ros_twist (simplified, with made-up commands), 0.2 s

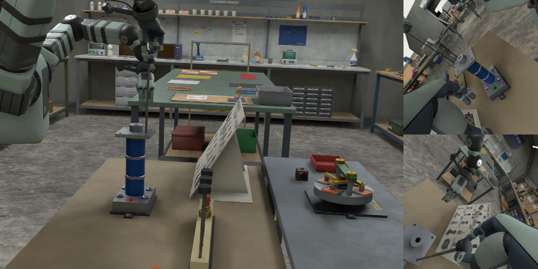R 397 -37 425, 1 -1 -100, 50 87 -1, 11, tips 14 23 104, 13 56 105, 5 38 53, -9 36 47. L 406 225 251, 0 0 -100, 0 100 0, 52, tips 12 -7 105, 20 -71 105, 5 -71 105, -9 -34 55. Base. Camera 264 -1320 502, 21 95 -21, 98 -21 4

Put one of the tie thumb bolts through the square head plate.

right_twist: {linear: {x: 0.001, y: -0.001, z: -0.022}, angular: {x: 0.00, y: 0.00, z: 0.00}}
right_gripper: {position: 0.000}
right_thumb: {thumb_x: 0.000, thumb_y: 0.000, thumb_z: 0.000}
right_index: {index_x: 0.000, index_y: 0.000, index_z: 0.000}
right_middle: {middle_x: 0.000, middle_y: 0.000, middle_z: 0.000}
right_ring: {ring_x: 0.000, ring_y: 0.000, ring_z: 0.000}
left_twist: {linear: {x: 0.000, y: 0.000, z: 0.000}, angular: {x: 0.00, y: 0.00, z: 0.00}}
left_gripper: {position: 0.052}
left_thumb: {thumb_x: 0.000, thumb_y: 0.000, thumb_z: 0.000}
left_index: {index_x: 0.000, index_y: 0.000, index_z: 0.000}
left_middle: {middle_x: 0.000, middle_y: 0.000, middle_z: 0.000}
left_ring: {ring_x: 0.000, ring_y: 0.000, ring_z: 0.000}
cmd_vel: {linear: {x: 0.000, y: 0.000}, angular: {z: 0.00}}
